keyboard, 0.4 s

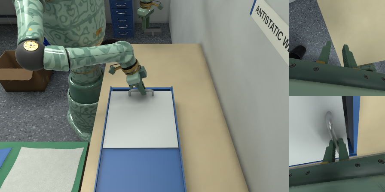R -8 644 659, 35 94 0, 0 0 100, 10. L 5 637 1196, -1 100 1, -50 0 -87, 30. Base. Camera 774, 0 72 70, 100 1 0

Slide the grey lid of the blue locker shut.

R> w23 x10
